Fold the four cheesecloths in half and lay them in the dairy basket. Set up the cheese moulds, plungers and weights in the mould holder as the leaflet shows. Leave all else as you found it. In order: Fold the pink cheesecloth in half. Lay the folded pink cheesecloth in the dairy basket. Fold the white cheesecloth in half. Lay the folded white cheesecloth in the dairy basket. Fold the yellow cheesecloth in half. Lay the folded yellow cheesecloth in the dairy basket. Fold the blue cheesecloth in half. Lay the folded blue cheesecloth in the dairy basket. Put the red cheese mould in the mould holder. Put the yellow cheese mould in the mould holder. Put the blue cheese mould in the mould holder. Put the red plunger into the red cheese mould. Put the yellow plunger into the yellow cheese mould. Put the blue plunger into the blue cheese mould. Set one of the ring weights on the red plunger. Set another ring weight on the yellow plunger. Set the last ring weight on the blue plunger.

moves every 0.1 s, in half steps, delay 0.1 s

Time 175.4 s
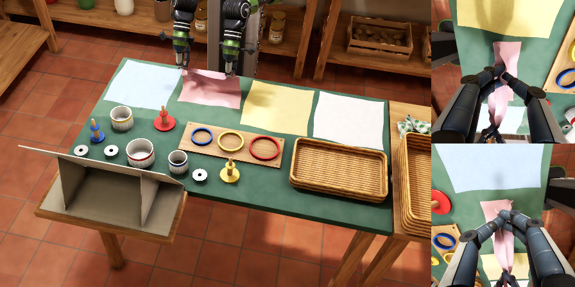C549 R475762577500600500523500597000t500495645i512502645m488505646e462709679 L519761564500600500477500403000t500504645i512496646m488497646e579710647

R512476516 L514478525
R512480519 L514482525
R512484519 L513486528
R510490520 L513490528500502500500
R510494523498500501500 L512496529
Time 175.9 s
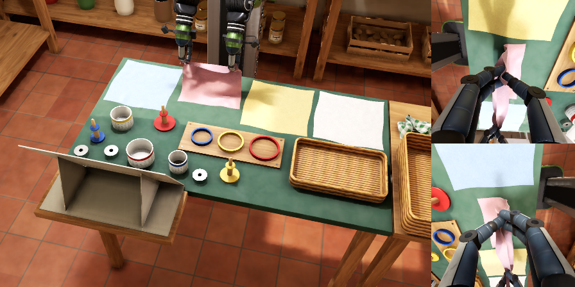C549 R477757580500600500523500597000t500495645i512502645m488505646e461709680 L522757568500600500477500403000t500504645i512496646m488497646e582709650

R508500524 L512500529
R510506527496500501500 L512508533497500500500
R511512532494498502500 L512514536496500501500
R512518536491500502500 L512518536494500502500
R512522536491500502500 L512522536492500503500
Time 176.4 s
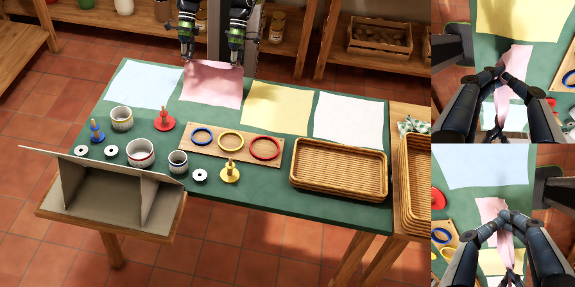C549 R479758584499600499523501597000t500496644i512502645m488504646e459708685 L524758574500600499476499403000t500504645i512496646m488497646e587708654

R511526534491500502500 L511524534490500503500
R511528532491500502500 L510528530490500503500
R508530527491500502500 L509528526491500502500
R506528521 L507528520491500502500
R501526512494500502500 L503526510
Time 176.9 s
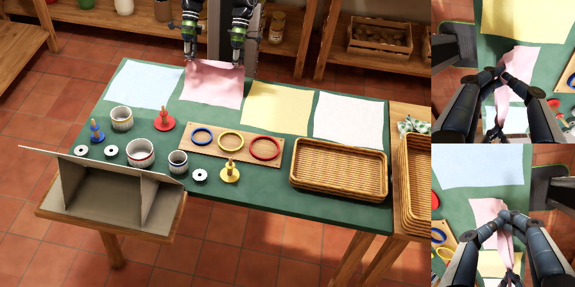C549 R481763590498600493523508597000t500496644i512502645m488504646e454706691 L526762580498600493477493403000t500504645i512496646m488497646e594706659

R501526502494500502500 L501526502494500502500
R498524491 L498524494
R495524484496500501500 L496524488496500501500
R494524475496500501500 L497524482496500501500
R492524469496500501500 L496524478496500501500
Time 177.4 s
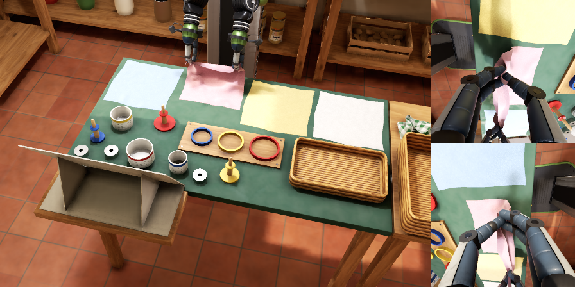C549 R481768591497599489523511597000t500496644i512502645m488504646e453705692 L526767580497599490477489403000t500504645i512496646m488497646e596705660

R492524463496500501500 L495524474496500501500
R491524462 L494524472496500501500
R490522460496500501500 L493524470
R490522460 L493524470
R490522460 L494524472498500501500
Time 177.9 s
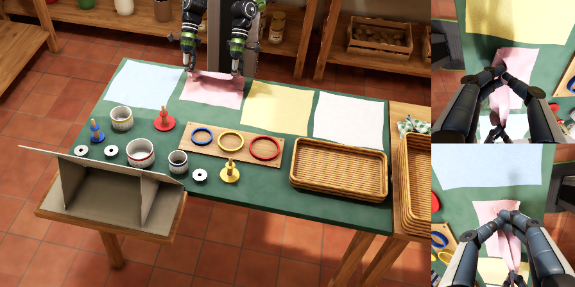C549 R480772584497599487523514596000t500496644i512502645m488504646e456707688 L525772576497599487477487404000t500504645i512496646m488497646e593706658

R491522462 L494522472
R491524464 L494522475
R492524466 L495522476
R493522468 L495522476
R492522469 L496524478
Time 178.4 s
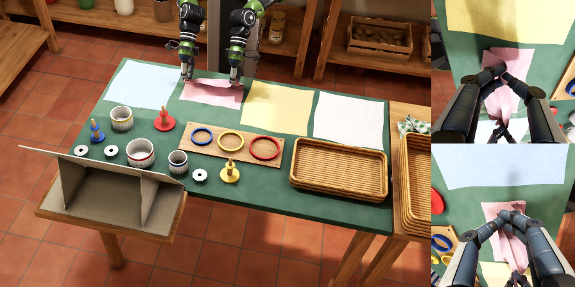C549 R478777576497599486523515596000t500496644i512502645m488504646e460709682 L523777569496599486477486404000t500504645i512496646m488497646e588708655

R492522469 L495522476
R492522469 L495522476
R493520470 L496522478
R493520470 L494520479
R494520472 L494520479
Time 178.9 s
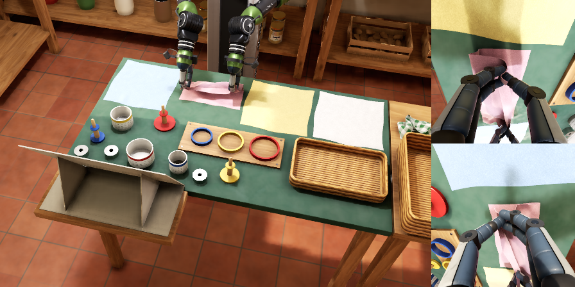C549 R476782569496599486523515596000t500496644i512502645m488504646e462710676 L522782565496599486477486404000t500504645i512496646m488497646e584709652

R494520472 L496520481
R492518473 L496520481
R492518476 L497518482
R494512482 L499512488
hold
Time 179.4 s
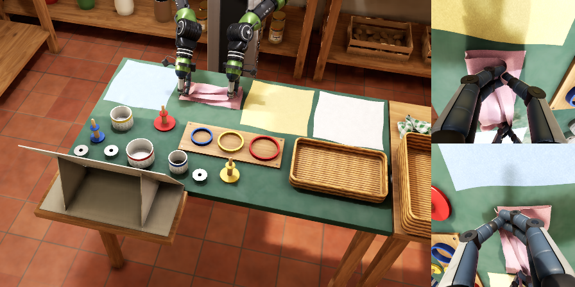C549 R475786564497599486523515596000t500496644i512502645m488504646e464710670 L521786560496599486477486404000t500504645i512496646m488497646e581710649

hold
hold
hold
hold
hold
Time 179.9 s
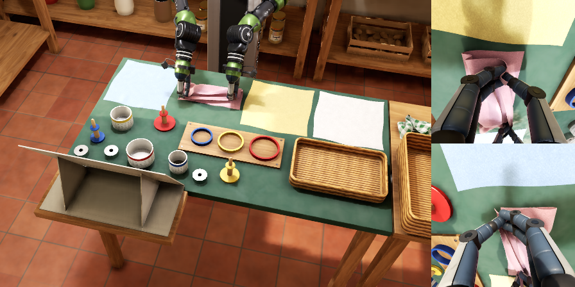C549 R474787562496599486523515596000t500496644i512502645m488504646e464710669 L521787560496599486477486404000t500504645i512496646m488497646e580710648

hold
hold
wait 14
R501490502 L500492500
R501482502 L499484498
R501472502 L499474498
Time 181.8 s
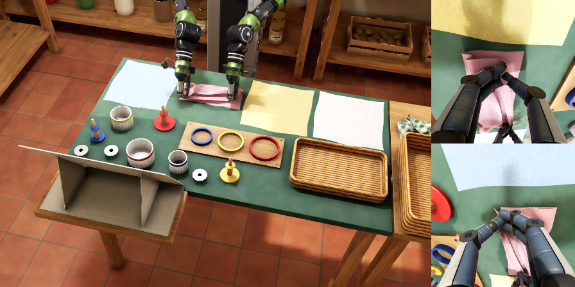C549 R474786562496599486523515596000t500496644i512502645m488504646e464710669 L521786559496599486477486404000t500504645i512496646m488497646e580710648

R498468501 L499468498
R500460500 L499462496
R498456501 L499458496
R500452500 L498454494
R498448501503500500500 L499452496502500499500
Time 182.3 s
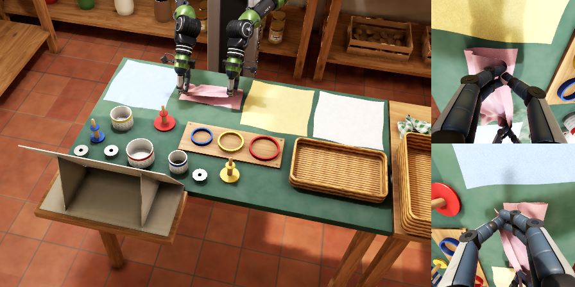C549 R474779562497599485523515596000t500496644i512502645m488504646e464710670 L521780558496599486477486404000t500504645i512496646m488497646e580710649

R500444500 L498448494
R500442500 L498444494
R500438500 L498442494
R501436502 L498440494
R501434502502500499500 L498438494502500499500
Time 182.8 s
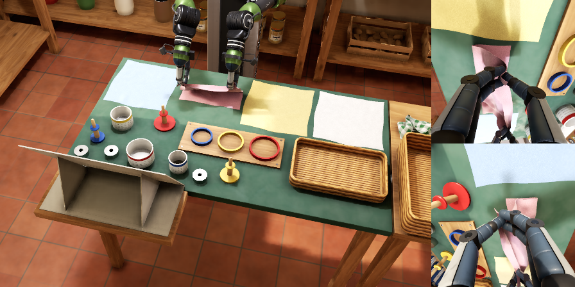C549 R474769562496599487523514596000t500496644i512502645m488504646e464710671 L520770557497599487477486404000t500504645i512496646m488497646e580710649

R501432502 L498436491
R500432500 L498436491
R499430498 L498436491
R500430500m500476486 L498436494502500499500
R500430500503500500500 L498434494
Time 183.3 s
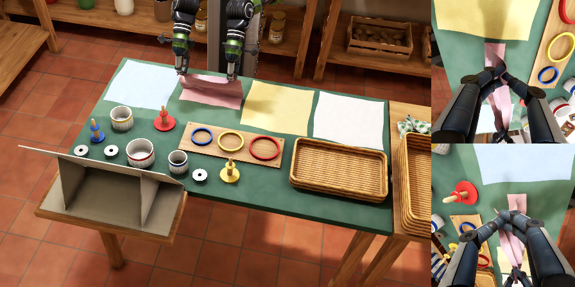C549 R474756561497599487523513596000t500496644i512502645m488504646e464710670 L520757555497599488477487404000t500504645i512496646m488497646e579710647

R500432503 L498434494
R498432501 L497434492
R500432500 L497436492502500499500
R500432500502500499500 L497438492
R500434500 L498438491
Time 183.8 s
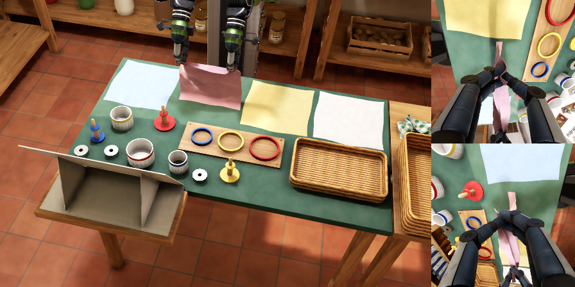C549 R474742561497599488523512597000t500496644i512502645m488504646e464710668 L519745553498599488477488403000t500504645i512496646m488497646e577710644

R501438502 L500440493
R501440502 L501444494
R501442502 L499446496
R501446502503500500500 L499450496502500499500
R498450501 L499452496
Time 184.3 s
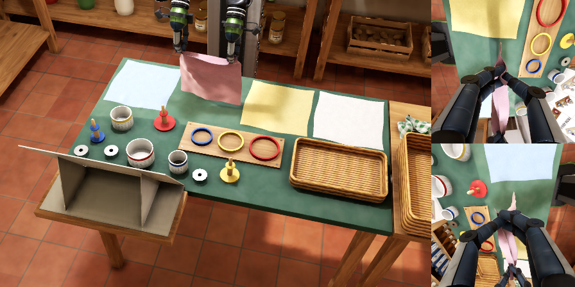C549 R474730561498599489523512597000t500496644i512502645m488504646e465710663 L519734552498599489477488403000t500504645i512496646m488497646e573710640

R500454500 L498456494
R498460501 L498460497
R501464502 L499466498
R501468502 L499470498
R501478502 L500480500
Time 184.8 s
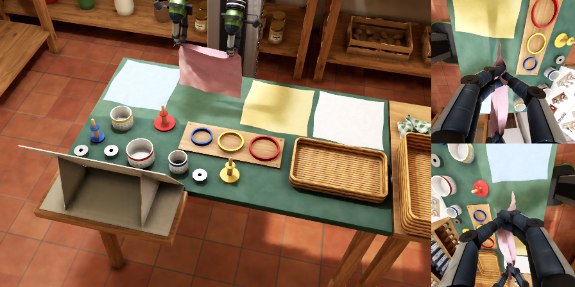C549 R474722561497599490523511597000t500496644i512502645m488504646e466710659 L519726551498599489477489403000t500504645i512496646m488497646e570710636

hold
hold
hold
R500498503
hold
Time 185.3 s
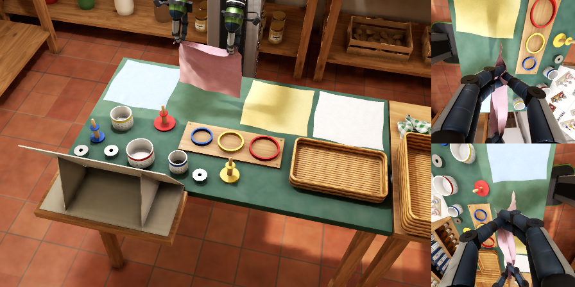C549 R474720561497599490523511597000t500496644i512502645m488504646e466710657 L519724550498599489477489403000t500504645i512496646m488497646e569710635

hold
hold
hold
R501498504
hold
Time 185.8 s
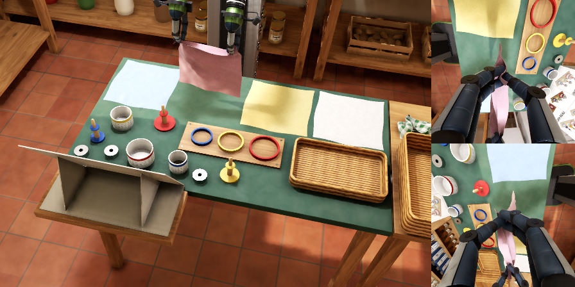C549 R474720561497599490523511597000t500496644i512502645m488504646e466710657 L519724550498599489477489403000t500504645i512496646m488497646e569710635

hold
hold
hold
hold
hold
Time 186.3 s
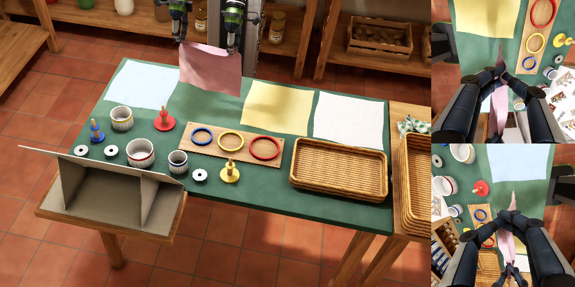C549 R474720561497599490523511597000t500496644i512502645m488504646e466710657 L519724550498599489477489403000t500504645i512496646m488497646e569710635

hold
hold
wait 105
R497506490 L497506490501500502500
R493514478 L495512476
R492522469 L493518468
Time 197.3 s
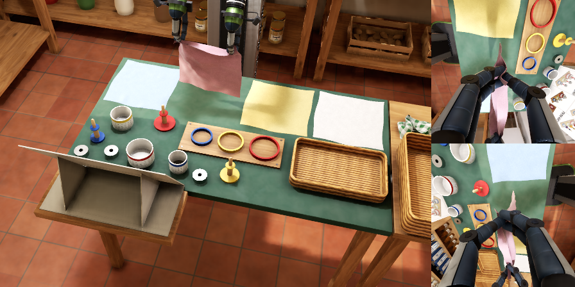C549 R474720561497599490523511597000t500496644i512502645m488504646e466710657 L519724550498599490477489403000t500504645i512496646m488497646e569710635

R491526464 L492522466
R492526466502500499500 L493522468
R493526470 L493522470
R495526474 L495522474
R495526476 L495524476
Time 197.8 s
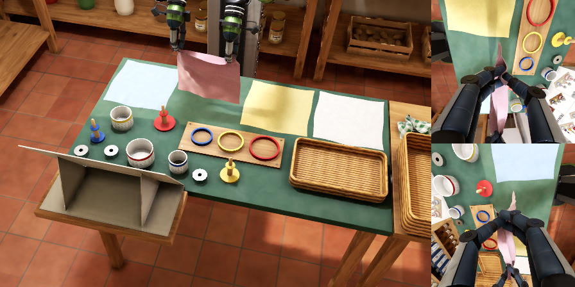C549 R472725554498600491523510597000t500496644i512502645m488504646e467710653 L517729543498600490477490403000t500504645i512496646m488497646e567710631

R496526478 L496524478500500500500
R496526481 L496524481
R495526484 L497524482
R495526486 L498526487
R497528490 L497524490
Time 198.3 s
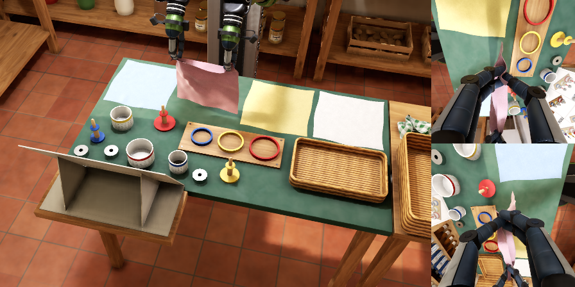C549 R471731550498600491523509597000t500496644i512502645m488504646e467710651 L516733539498600491477490403000t500504645i512496646m488497646e566710629

R500528493 L498526494
R499528496 L499524496
R499526498 L500526500
R500526503 L501526502
R502526509 L500526507
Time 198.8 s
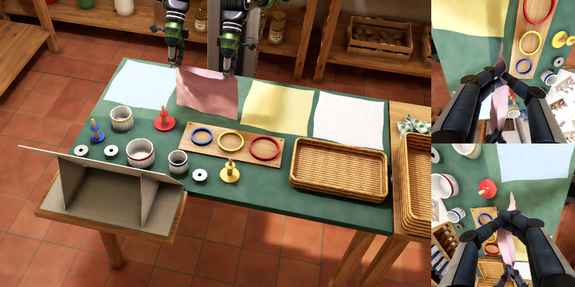C549 R471736548498600491523509597000t500496644i512502645m488504646e467710651 L516738537498600491477490403000t500504645i512496646m488497646e566710629

R504528515 L502526513
R504528519 L504526519
R506528525 L506526525
R506526528 L507528530
R508526531 L508528531
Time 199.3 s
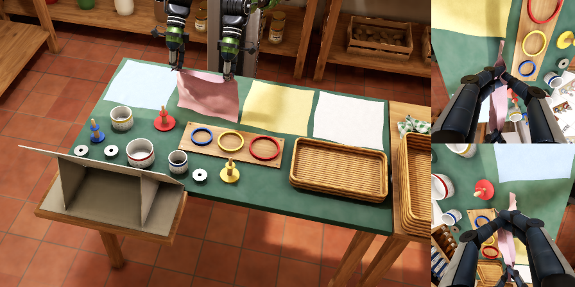C549 R471742550498600491523510597000t500496644i512502645m488504646e466710655 L516744539498600490477490403000t500504645i512496646m488497646e568710632

R508526531 L507528532
R510528533 L507528532
R508528534 L507528532
R508530537 L508530537
R507532540 L510532540
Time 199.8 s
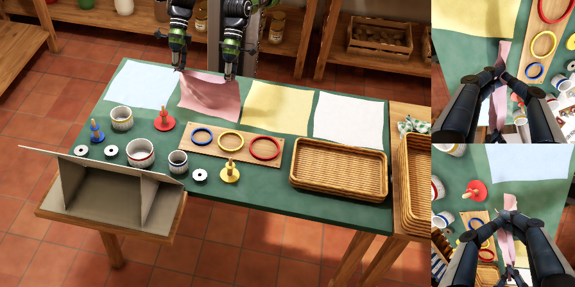C549 R473747556498600491523510597000t500496644i512502645m488504646e465710662 L517750545498600490477490403000t500504645i512496646m488497646e571710637

R510532543 L511532544
R511534547498500501500 L512534546498500501500
R513534550 L512534549
R513534553497500500500 L513536553
R513534553497500500500 L513534553498500501500
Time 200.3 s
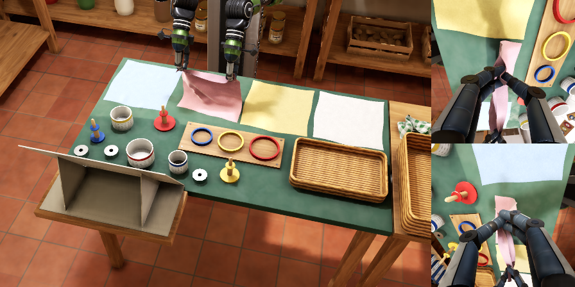C549 R475754564497599490523510597000t500496644i512502645m488504646e464710670 L519756553497599490477489403000t500504645i512496646m488497646e577710644

R513534553 L514536555498500501500
R513534553 L513534553
R514536555498500501500 L513534553498500501500
R513534553 L513534553497500500500
R513532553497500500500 L513532553497500500500
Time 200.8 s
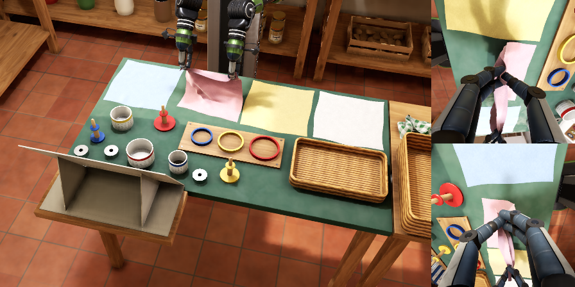C549 R477761574497599489523512597000t500496644i512502645m488504646e461709680 L522763563497599489477488403000t500504645i512496646m488497646e583709652

R512530549497500500500 L512530549
R511530547 L511530547498500501500
R510528543 L510528543498500501500
R510528540498500501500 L510526540498500501500
R508524534 L509524536
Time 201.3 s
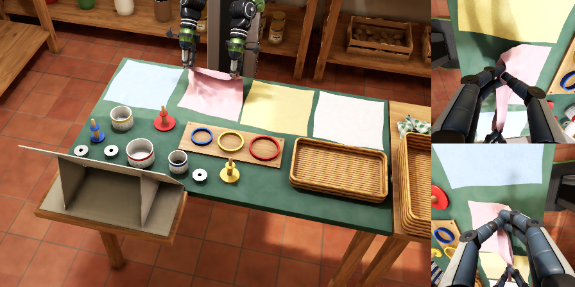C549 R479767583497599487523513596000t500496644i512502645m488504646e457707688 L524769572496599487477487404000t500503645i512496646m488497646e590707657

R507522530 L507522530498500501500
R505518524 L505520524
R503516518 L503516518
R503512510499500498500 L502512509
R501510502 L500508503
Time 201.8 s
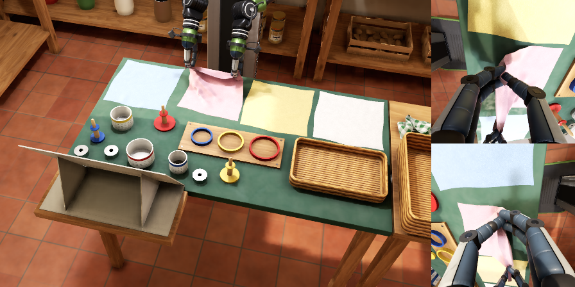C549 R481771588497599486523514596000t500496644i512502645m488504646e454706692 L525774577496599486477486404000t500503645i512496646m488497646e595706659

R498506494 L499508496
R498506487 L497506490
R496504481 L497504482
R495504476 L496504478
R492504473 L495504474
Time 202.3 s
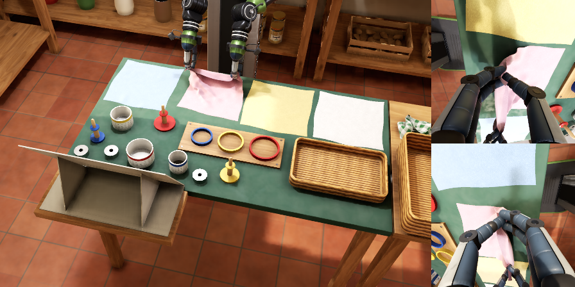C549 R480773587497599486523514596000t500496644i512502645m488504646e454706691 L525775577496599486477486404000t500503645i512496646m488497646e594706658

R492502469 L494504472
R492502466 L493502470
R492502466 L492502469497500500500
R492504466498500501500 L493502470
R493504468 L493504470
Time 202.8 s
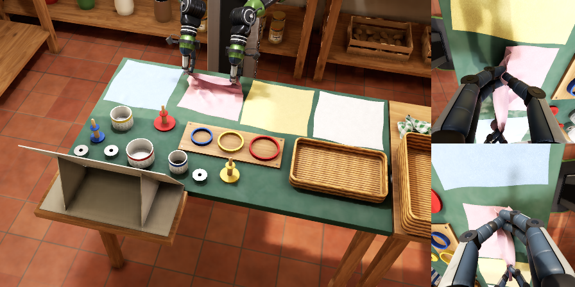C549 R479774581497599486523514596000t500496644i512502645m488504646e458708687 L524776571496599486477486404000t500503645i512496646m488497646e589707656

R493506470 L495506474
R494506472 L494506475
R495510476 L495508476
R495512476 L496510478
R495514476 L494512479
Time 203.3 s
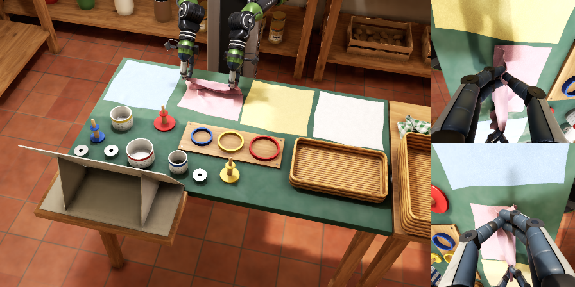C549 R477775575497599486523515596000t500496644i512502645m488504646e460709682 L522777566496599485477485404000t500503645i512496646m488497646e585709653

R493516478 L494514479
R493518478 L494514479
R493522478 L496516481
R494524479 L496518481
R496524481 L497518482
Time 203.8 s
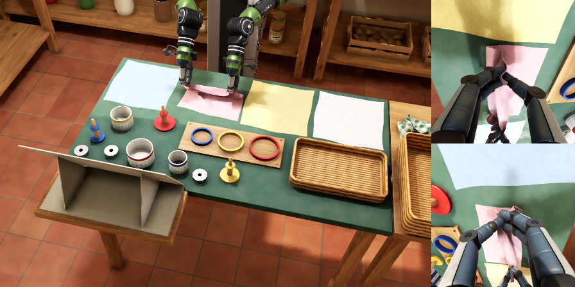C549 R476778570497599485523515596000t500496644i512502645m488504646e462710677 L521780562496599486477485404000t500503645i512496646m488497646e582709650

R497524480 L497520482
R496526481 L497520482
R496528481 L494520482
R496526481 L496518485
R498518487 L497514490
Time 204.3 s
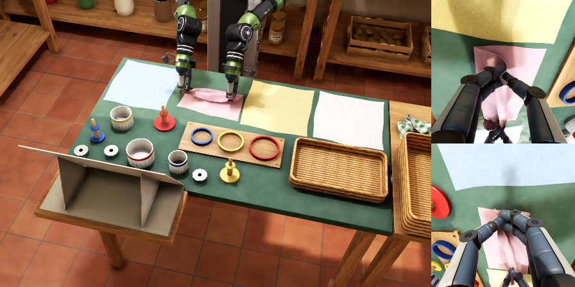C549 R475784566497599486523515596000t500496644i512502645m488504646e463710673 L520784557496599485477485404000t500503645i512496646m488497646e579710647

hold
hold
hold
hold
hold
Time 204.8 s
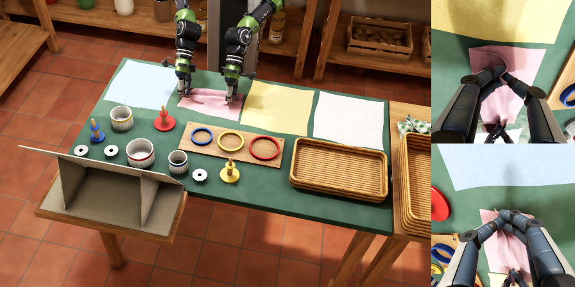C549 R475786564497599485523515596000t500496644i512502645m488504646e464710670 L520786556496599485477485404000t500503645i512496646m488497646e578710646

hold
hold
hold
L501498502
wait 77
L500500500
R500500500 L499500496502500499500
R502500499503500500500 L500500490
R502502499 L500500487
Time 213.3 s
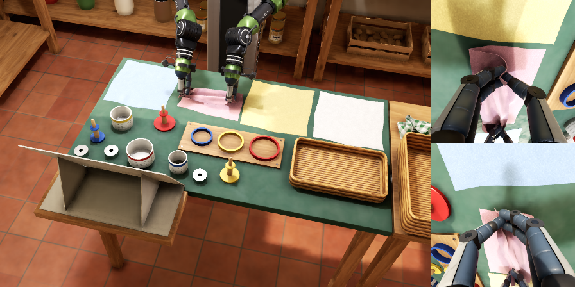C549 R475786564497599485523515596000t500496644i512502645m488504646e464710670 L520786556496599485477485404000t500503645i512496646m488497646e578710645

L501500484502500499500
R503502500 L501500484
R504500499503500500500 L500500483502500499500
R504500499 L501500484503500500500
R504500499 L501500484
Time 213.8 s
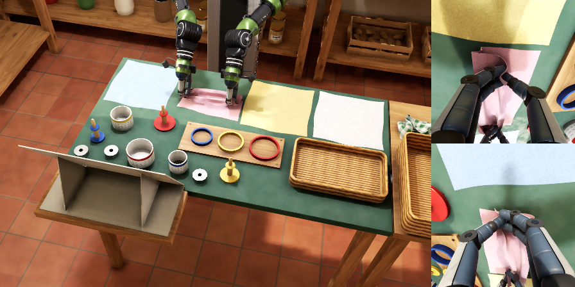C549 R475787563497599487523513596000t500496644i512502645m488504646e464710669 L520787552497599487477486404000t500503645i512496646m488497646e576710643

L501500484502500499500
R502502499502500499500 L499500486502500499500
L500498487
hold
hold
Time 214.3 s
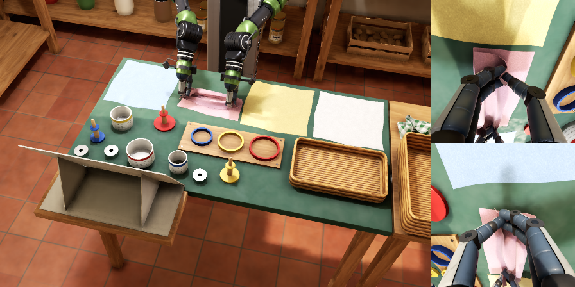C549 R476787563497599488523512597000t500496644i512502645m488504646e464710668 L520787549497599488477488403000t500503645i512496646m488497646e574710640

R501498502 L501500502
hold
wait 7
Rt500527482i500481488m500479488 L500498500t500472480i500522487m500522487
R502500499t500507494i500499497m500497496 L499498498502500499500t500492493i500504496m500503496
R500498497503500500500t500480501i500523501m500519501 Lt500521500i500481500m500478500
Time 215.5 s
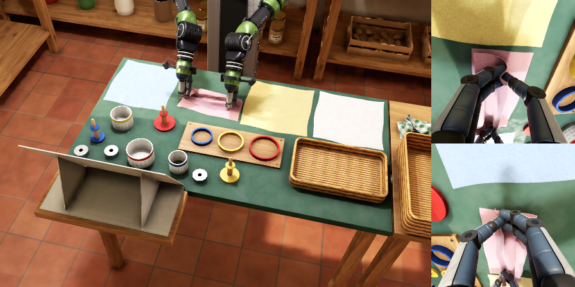C549 R476787563497599489523512597000t500496644i512502645m488505646e464710668 L520787549497599489477488403000t500504645i512496646m488497646e573710640

Rt500473502i500530502m500526501 L499498496503500500500t500532501i500475501m500470501
R499498496t500466502i500532501m500531501 L499498496503500500500t500535501i500469501m500467501
R500498497503500500500t500481500i500518500m500519500 L499498496503500500500t500519500i500481500m500481500
R499498496504500499500t500491500m500509500 L499498496t500506500i500491500m500493500
R499498496t500499500i500501500m500502500 L499500496504500499500
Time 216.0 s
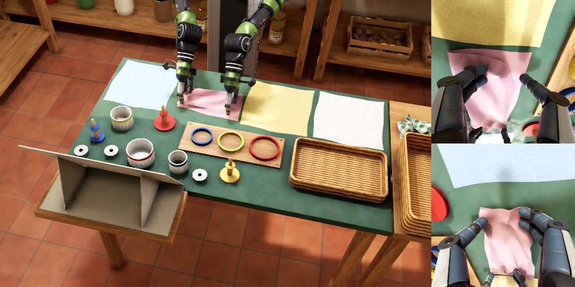C549 R476787562497599490523510597055t500464645i512535647m488535646e465710666 L520787548498600490477490403056t500538645i512466646m488464646e572711639

R500498493504500499500 L498500494
R498498491504500499500 L497498492506500498500t500499500
R497496490506500498500 L498498491506500498500
R497496490506500498500 L497496490506500498500
R496496488506500498500 L496496488506500498500
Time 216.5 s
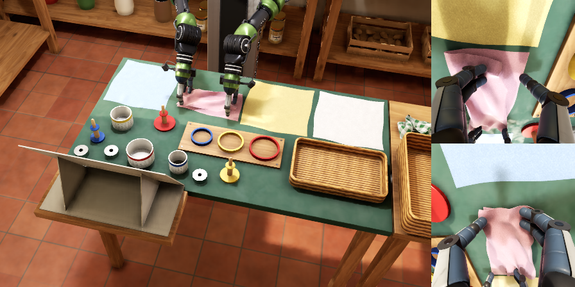C549 R476787560498600493523507597055t500463645i512535647m488536646e465710663 L519787546498600493477493403056t500537645i512464647m488464647e571710636

R498494487506500498500 L498496487508500497500
R498494487509500498500 L498494487509500498500
R497494490 L498492487
R498494491506500498500 L498492491506500498500
R498492494 L498492494
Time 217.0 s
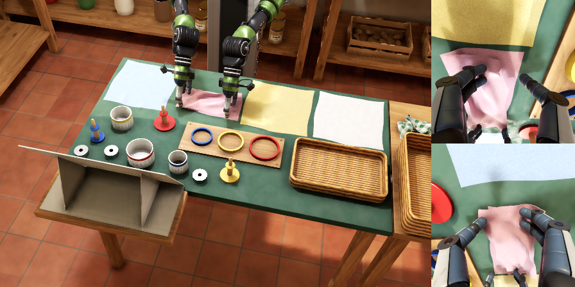C549 R475786558499600498523502597055t500463645i512535647m488536646e466710659 L519786544500600498477498403055t500537645i512464647m488464647e568710632

R499488498 L499488498
R501484502 L500486503
R501480504 L501480504
R500476507 L500476507
R502470509 L502470509
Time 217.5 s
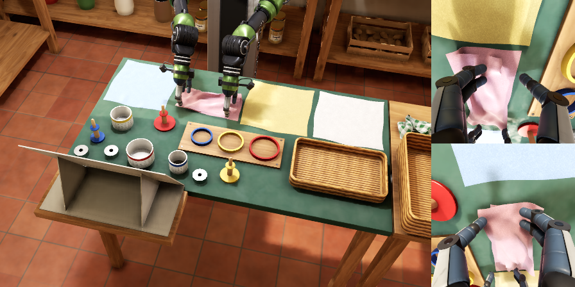C549 R475784557500600500523500597055t500463645i512535647m488536646e466710658 L518784543500600500477500403055t500537645i512464647m488464647e568710631

R503466510 L503466510
R503464510 L503462510
R504462512 L502460513
R504460512 L502460513
R504462515 L504462515
